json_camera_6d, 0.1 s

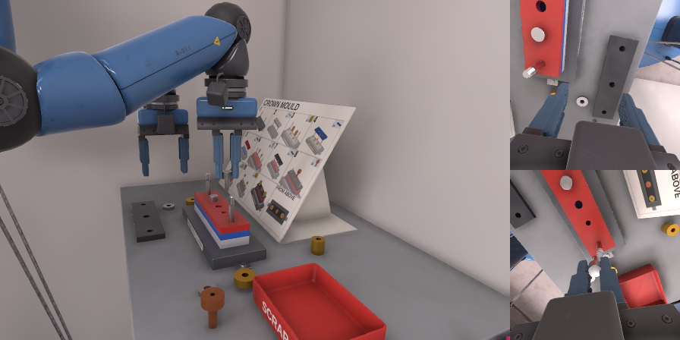R -48 0 545, -2 96 27, 99 -2 13, 16. L -190 -4 669, -3 97 25, -92 8 -39, 68. Base. Camera 1159, 3 -97 -26
{"right": {"position": [-0.048, 0.000, 0.545], "rotation": [-0.130, -0.275, 0.953, 0.991, -0.016, 0.131], "gripper": 0.016}, "left": {"position": [-0.190, -0.004, 0.669], "rotation": [0.400, 0.242, -0.884, -0.916, 0.079, -0.393], "gripper": 0.068}, "base": [0.000, 0.000, 0.000]}

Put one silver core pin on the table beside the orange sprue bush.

{"right": {"position": [-0.038, 0.012, 0.501], "rotation": [0.242, -0.272, 0.931, 0.970, 0.065, -0.233], "gripper": 0.007}, "left": {"position": [-0.143, -0.007, 0.660], "rotation": [0.400, 0.242, -0.884, -0.916, 0.079, -0.393], "gripper": 0.035}, "base": [0.000, 0.000, 0.000]}
